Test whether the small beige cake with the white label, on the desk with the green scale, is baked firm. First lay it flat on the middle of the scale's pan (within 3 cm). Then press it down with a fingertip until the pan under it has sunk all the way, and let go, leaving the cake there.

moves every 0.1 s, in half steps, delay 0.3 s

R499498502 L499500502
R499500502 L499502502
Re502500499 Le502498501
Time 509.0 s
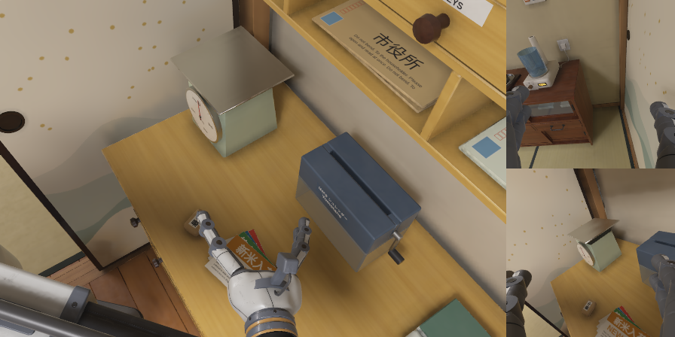C557 R499640317488525596595531503126t500425646i512574647m488574647e482620265 L310642445573539556552522417126t500575645i512426647m488426647e273613388

R497500503e500498500 L497502503e499496502
Re502494501 Le499492502
Re502496501 L497502503e499494502
R499498502e502494499 Le501494502
L499500502
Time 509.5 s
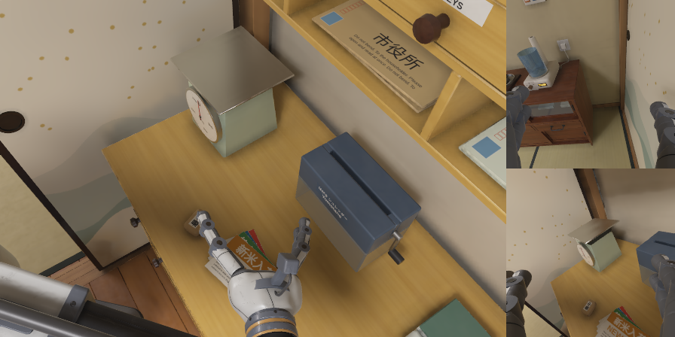C557 R499640317488525596595531503126t500425646i512574647m488574647e482620265 L310642445573539556552522417126t500575645i512426647m488426647e273613388

L499500502
hold
hold
hold
R497502503
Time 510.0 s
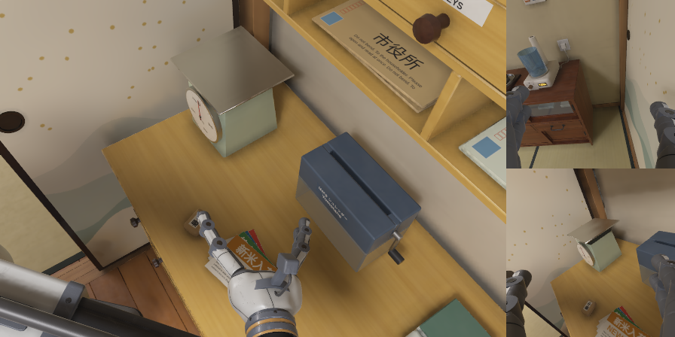C557 R500641317488525596595531503126t500425646i512574647m488574647e483619265 L310642445573539556552522417126t500575645i512426647m488426647e273612388

R497510503e500512500 Le502502499
R498520501e502522501 L498498501e502502499
R499528502e502530499 Le502506499
R499532502e502534499 Le502506499
R499534504e502536501 L499502504e502508501
R497532503e502534501 Le502508499
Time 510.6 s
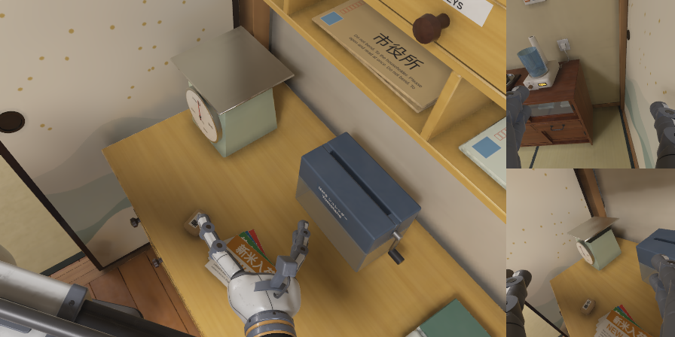C557 R499644317488525596595531503126t500425646i512574647m488574647e482621265 L310642445573539556552522417126t500575645i512426647m488426647e273612388

R498526501e502528499 L499502502e502508499
R498518501
R499506502
hold
hold
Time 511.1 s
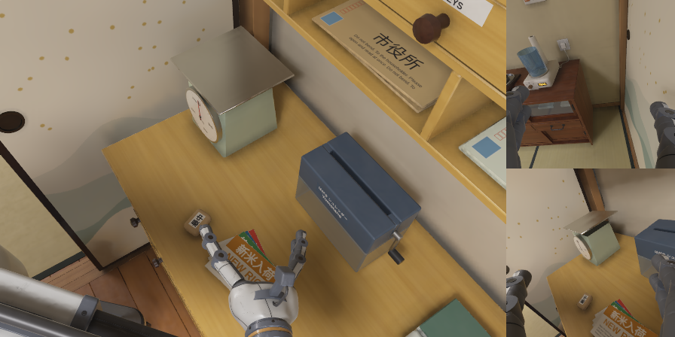C557 R499652317488525596595531503126t500425646i512574647m488574647e482630265 L310642445573539556552522417126t500575645i512426647m488426647e273614388

hold
R497508512496502501500t500503500i500497500m500497500
R497520524490504499500t500512500i500489500m500489500
R493534540481506501500i500488500m500488500
R491542552475508501500t500510499i500489499m500489499
R488546557470512502500t500507499i500490499m500490499
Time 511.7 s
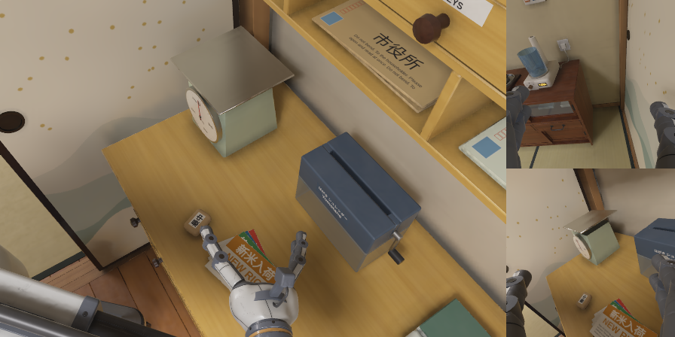C557 R499653317489526596595531503126t500426646i512573647m488573647e482631265 L310642445573539556552522417126t500575645i512426647m488426647e273614388

R485548558466514501500t500506500i500489500m500489500
R482546555465514500500t500506500i500488500m500488500
R483544553463514500500t500506500i500494500m500494500
R481542551463514500500t500507500i500495500m500495500
R480542548464514502500t500508500
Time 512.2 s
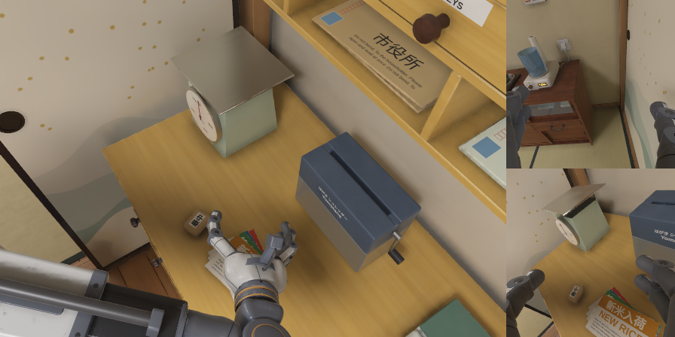C557 R498664329496545589594532488097t500441645i512555646m488555646e476630278 L310642445573539556552522417126t500575645i512426647m488426647e273614388

R478542548464514502500t500504501i500493500m500493500
R478542548465514500500t500499500i500499500m500499500
R476542547465514500500t500501500i500499500m500499500
R475544545464514502500t500511499i500493500m500493500
R472544546464514502500t500503500i500501500m500501500
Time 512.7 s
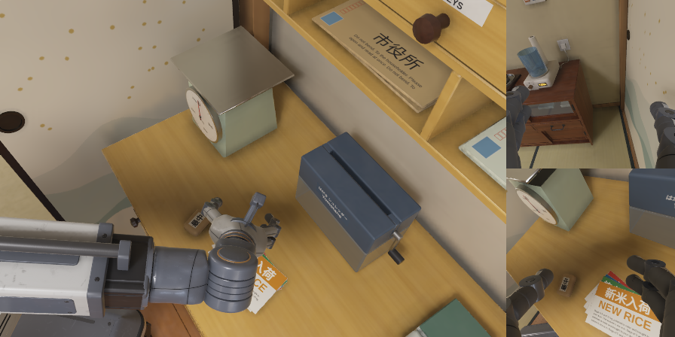C557 R493676341504570571591526468079t500451646i512546647m488546647e466627296 L310642445573539556552522417126t500575645i512426647m488426647e273614388

R468544547465514500500
R458544546465514500500
R450546544464514502500
R445544538466512501500
R446540535471510500500
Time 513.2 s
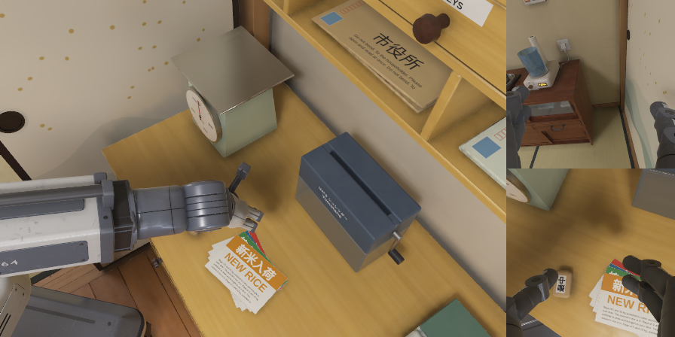C557 R487688352511589545586515451072t500454646i512544647m488544647e458627317 L310642445573539556552522417126t500575645i512426647m488426647e273614388

R453532526479508502500
R465524519487506502500
R481512509
hold
hold
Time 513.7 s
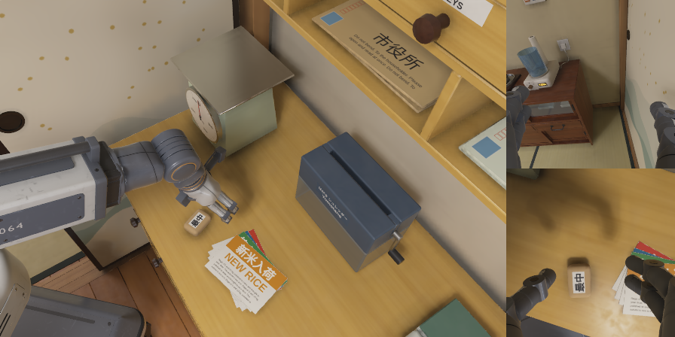C557 R475699360513597519581501441076t500453646i512546647m488546647e447631335 L310642445573539556552522417126t500575645i512426647m488426647e273614388

R499498502498500499500
hold
hold
R498500501
hold
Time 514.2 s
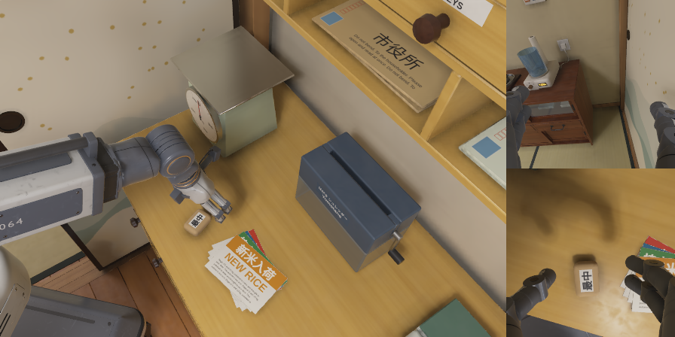C557 R473700361513598517580500440076t500453646i512546647m488546647e446632337 L310642445573539556552522417126t500575645i512426647m488426647e273614388

hold
R497498503
hold
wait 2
R494510498t500507500i500492500m500492500
R489524495t500501500i500499500m500499500
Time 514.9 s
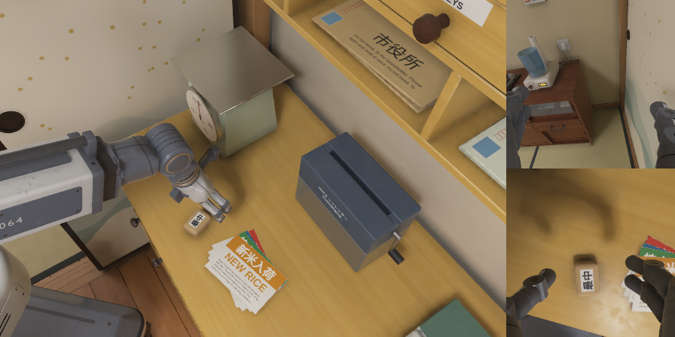C557 R472700361513598516580499440076t500453646i512546647m488546647e445632337 L310642445573539556552522417126t500575645i512426647m488426647e273614388

R484540491502500501500t500504500i500496500m500496500
R482548489502498499500t500504500i500495500m500495500
R483548487i500495500m500495500
R484540489t500504500i500495500m500495500
R488528492t500505500i500496500m500496500
R489520495t500503500i500498500m500498500
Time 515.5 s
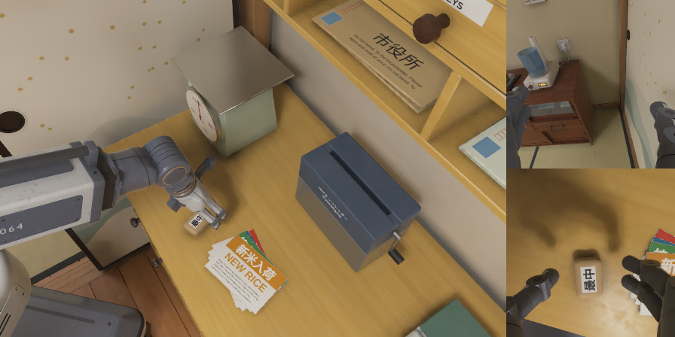C557 R470707359513598517580500440067t500457646i512541647m488541647e443638335 L310642445573539556552522417126t500575645i512426647m488426647e273614388

R494512498t500506499i500495500m500495500
Rt500505500i500495500m500495500
Rt500505500i500495500m500495500
R498500501t500505500i500495500m500495500
Rt500505500i500495500m500495500
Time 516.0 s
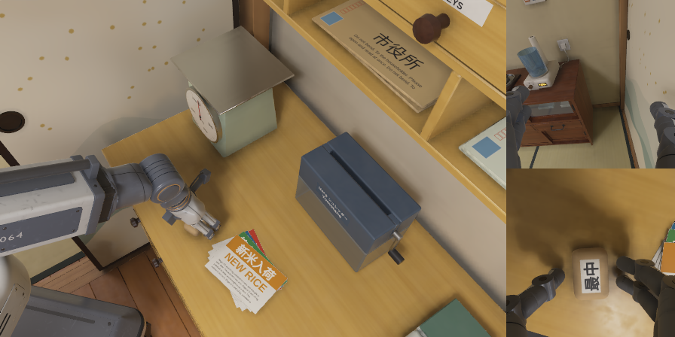C557 R467715357513598517580500440055t500463646i512535647m488535647e441643334 L310642445573539556552522417126t500575645i512426647m488426647e273614388

Rt500505500i500495500m500495500
Rt500505500i500495500m500495500
Rt500505500i500495500m500495500
Rt500502500i500499500m500499500
Rt500505498i500497499m500497499
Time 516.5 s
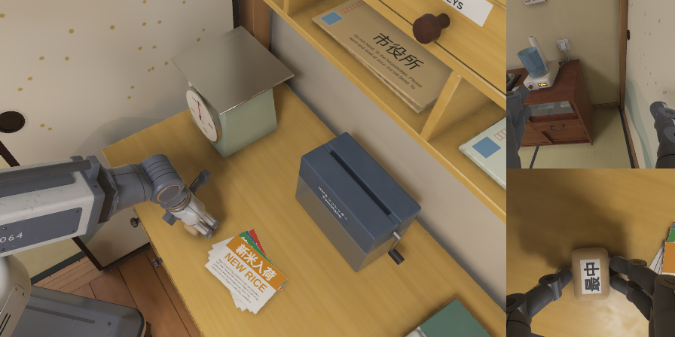C557 R467715357513598517580500440040t500471646i512528647m488528647e441644334 L310642445573539556552522417126t500575645i512426647m488426647e273614388

R499498502t500506498i500496499m500496499
Rt500507498i500494499m500494499
hold
R499498502
hold
hold
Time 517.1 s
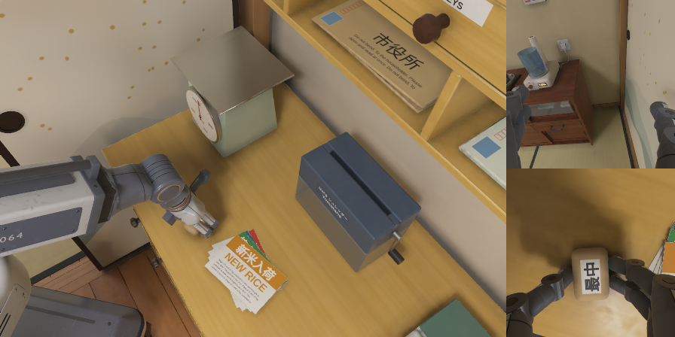C557 R467715357513598517580500440036t500473645i512526647m488526647e441643334 L310642445573539556552522417126t500575645i512426647m488426647e273614388

hold
R502484507
R509468513
R514446523502500499500
R518428530
R522410540502502499500
R523400544503504497500
R520396545503504497500
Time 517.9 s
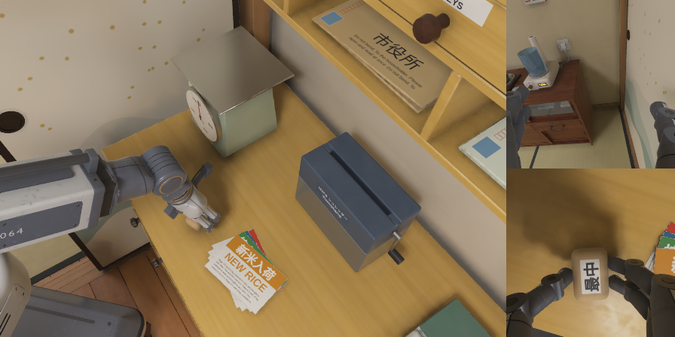C557 R469709359513598518580500440036t500473645i512526647m488526647e442639335 L310642445573539556552522417126t500575645i512426647m488426647e273614388

R515394544504504495500
R510394545505506495500
R505394547505506495500
R501398554505506495500
R502406565505506495500
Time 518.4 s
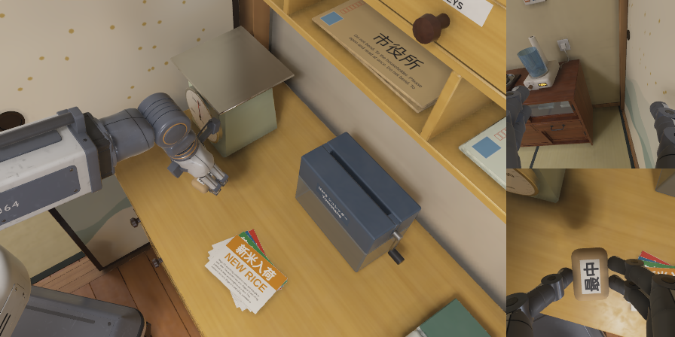C557 R474685369516597520579499438036t500473645i512526647m488526647e445621342 L310642445573539556552522417126t500575645i512426647m488426647e273614388

R505420578505506495500
R510434590505504495500
R514452602505504495500
R517468609505504495500
R517486613505504495500
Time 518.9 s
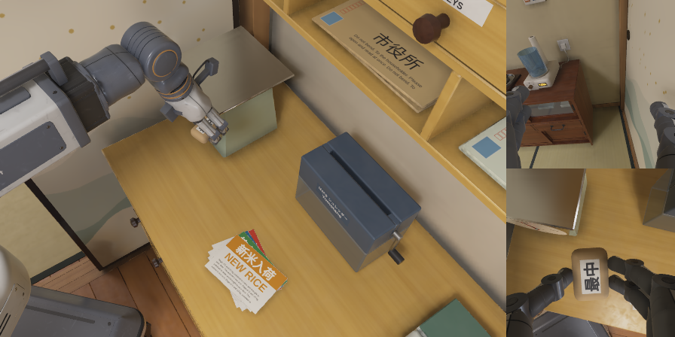C557 R476661384521595523575499434036t500473645i512526647m488526647e445603352 L310642445573539556552522417126t500575645i512426647m488426647e273614388

R517500613505504495500
R518510605505504497500
R517512592
R513512570
R509508548
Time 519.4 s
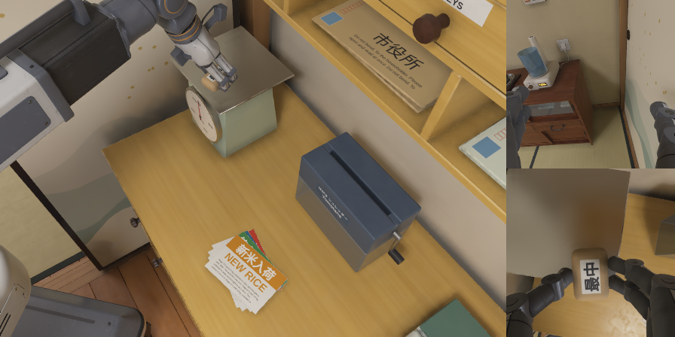C557 R480654410525593526573499431036t500473645i512526647m488526647e449598375 L310642445573539556552522417126t500575645i512426647m488426647e273614388

R504504524
R500502508
R498500501
hold
hold
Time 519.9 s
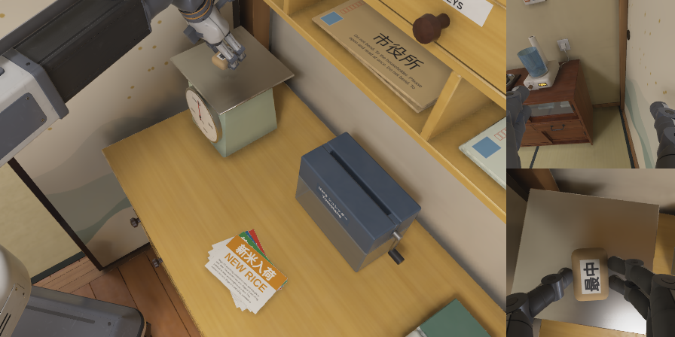C557 R484656426526593527572500431036t500473645i512526647m488526647e453601389 L310642445573539556552522417126t500575645i512426647m488426647e273614388

R503506511
R508516521
R509530526
R507534521
R502530513
R500522506t500504499i500496499m500496499
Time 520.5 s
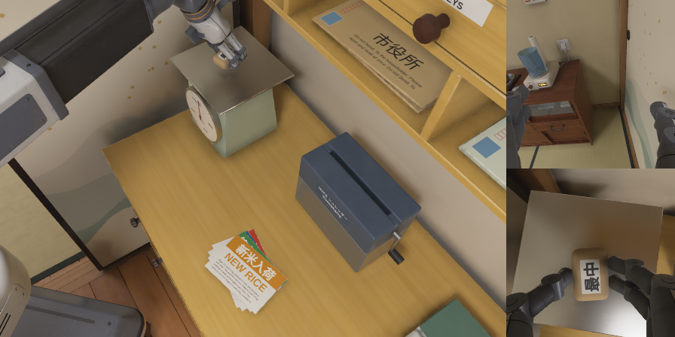C557 R485658428526593527572500431036t500473645i512526647m488526647e454602391 L310642445573539556552522417126t500575645i512426647m488426647e273614388

R499510502t500502500i500499500m500499500
Rt500499500i500501500m500501500
Rt500498500i500502500m500502500
Rt500497500i500504500m500504500
Rt500496500i500505500m500505500
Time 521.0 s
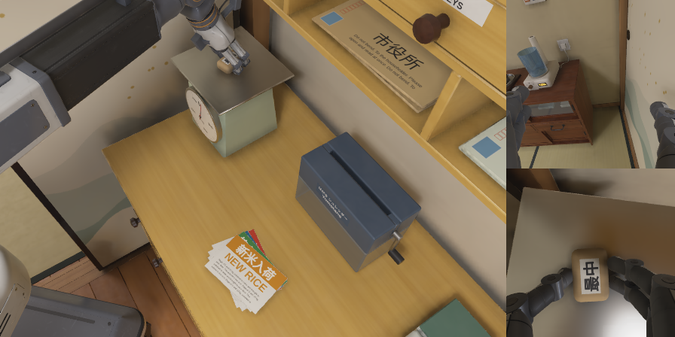C557 R486664430526593527572500431036t500473646i512526647m488526647e455607394 L310642445573539556552522417126t500575645i512426647m488426647e273614388

Rt500493500i500507500m500508500
Rt500495500m500506500
hold
Rm500501500
R498498501t500496500i500503500m500503500
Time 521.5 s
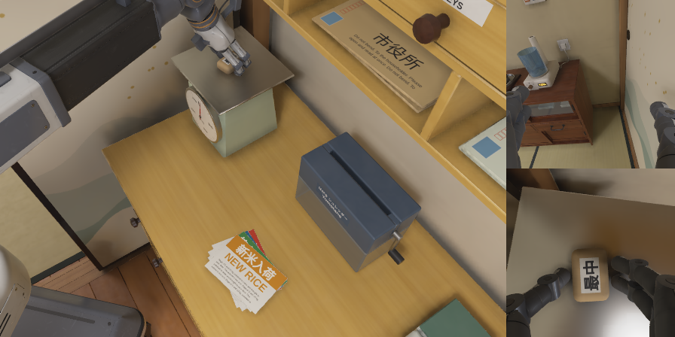C557 R486664430526593527572500431047t500468646i512531647m488531647e455608394 L310642445573539556552522417126t500575645i512426647m488426647e273614388

R497488497t500488500i500512500m500511500
R496474493501502498500t500482500i500518500m500518500
R503460482499502496500
R514452473496504493500i500509499
R529460465493506488500
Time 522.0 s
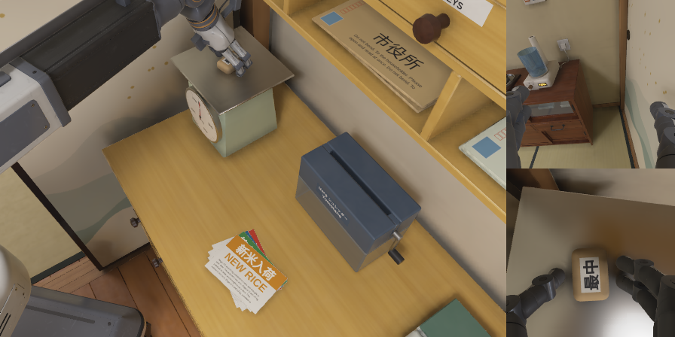C557 R486664430526593527572500431060t500461646i512537647m488538647e455607393 L310642445573539556552522417126t500575645i512426647m488426647e273614388

R539472465492506485500
R536492475493504488500
R529504487496504493500
R516508496
hold
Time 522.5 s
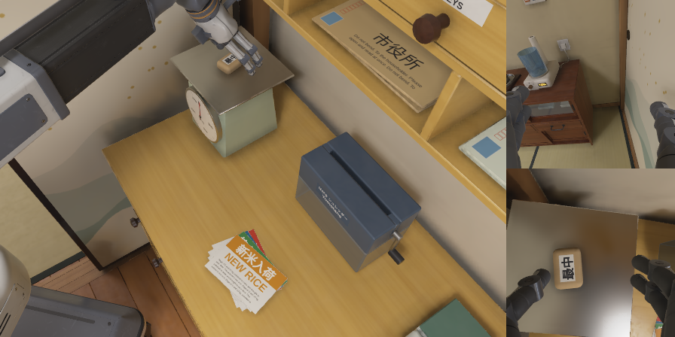C557 R491655423534591523569492428089t500447646i512552647m488552647e455600389 L310642445573539556552522417126t500575645i512426647m488426647e273614388

hold
hold
hold
R498508501
R498518501
R498524501
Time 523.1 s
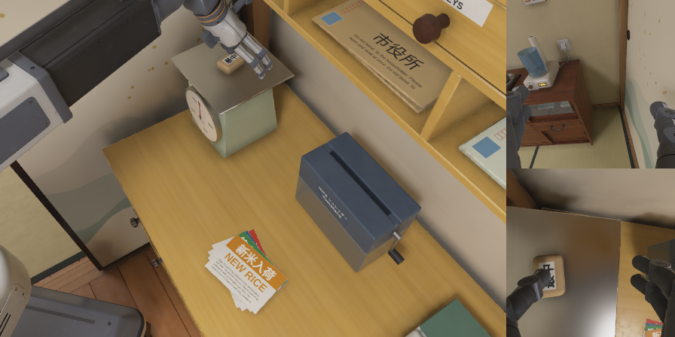C557 R495655421537590521568489427089t500447646i512553647m488553647e457601388 L310642445573539556552522417126t500575645i512426647m488426647e273614388

R497524503
R498526501
R498530501t500499500
R499534502
R499536502
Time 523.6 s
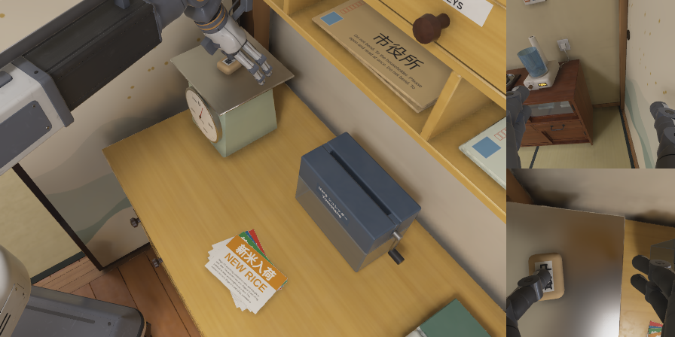C557 R495660421537590521568489427089t500447646i512553647m488553647e457604388 L310642445573539556552522417126t500575645i512426647m488426647e273614388

R499538502
R499538502t500498500
R499534502
Rt500498501
hold
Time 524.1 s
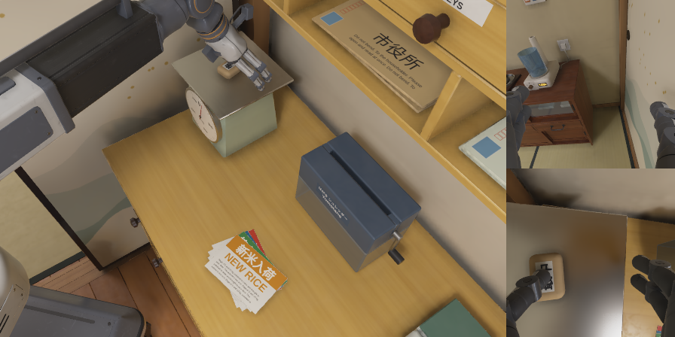C557 R495664421536590524568492427089t500447645i512553647m488553647e457608387 L310642445573539556552522417126t500575645i512426647m488426647e273614388

hold
R499516502t500497502
R499500502
R499472502
R494452500
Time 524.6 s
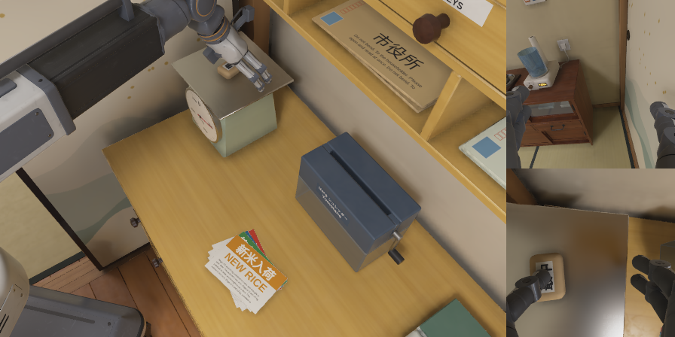C557 R495664421535590525568494427089t500447645i512553647m488553647e458609387 L310642445573539556552522417126t500575645i512426647m488426647e274614388

R468440487
R440438470t500495500i500505500m500505500
R418446458t500489499i500513500m500513499
R415458455t500484500i500516501m500516500
R418468458t500489501
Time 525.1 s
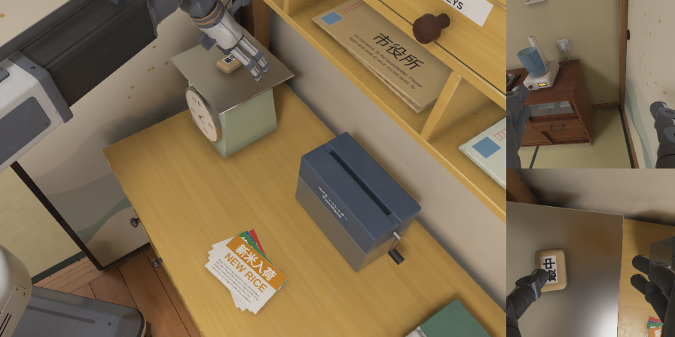C557 R491654419537591522568490427092t500444646i512553647m488553647e455601387 L310642445573539556552522417126t500575645i512426647m488426647e273614388

R430476461t500494501i500510500m500511500
R446484472t500495499
R462488481t500496499
R479494492
hold
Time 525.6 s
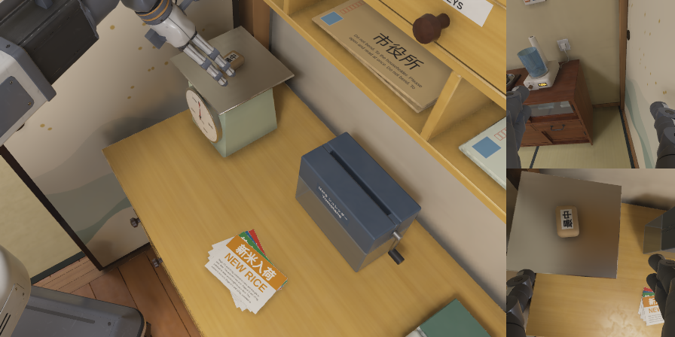C557 R472645408538590521568489427126t500428647i512572647m488572647e437593376 L310642445573539556552522417126t500575645i512426647m488426647e273614388

hold
hold
hold
hold
hold
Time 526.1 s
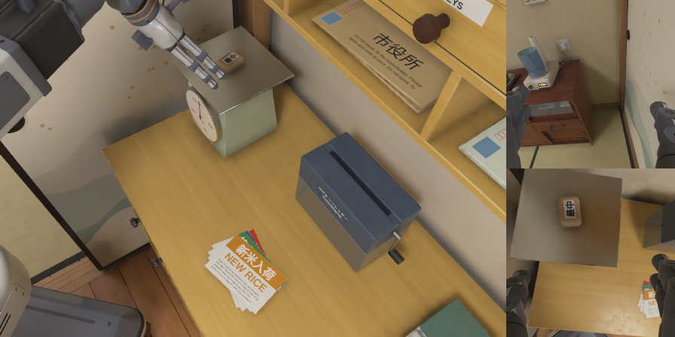C557 R469644406537590521568489427126t500424646i512574647m488575647e433592373 L310642445573539556552522417126t500575645i512426647m488426647e273614388

hold
hold
hold
hold
hold
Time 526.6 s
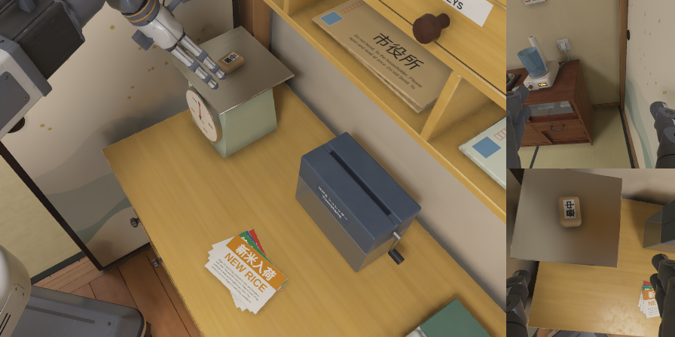C557 R469644406537590521568489427126t500424646i512574647m488575647e433592373 L310642445573539556552522417126t500575645i512426647m488426647e273614388

hold
hold
hold
hold
hold
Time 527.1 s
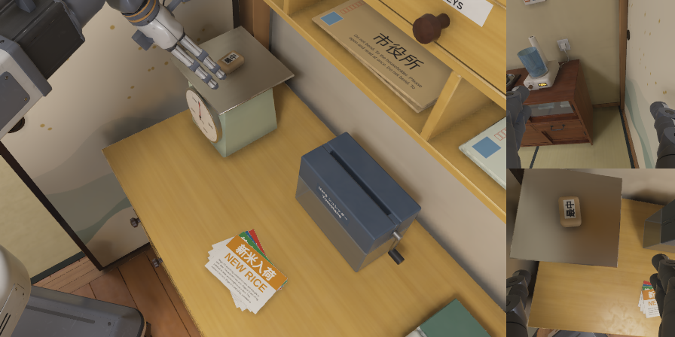C557 R469644406537590521568489427126t500424646i512574647m488575647e433592373 L310642445573539556552522417126t500575645i512426647m488426647e273614388

done
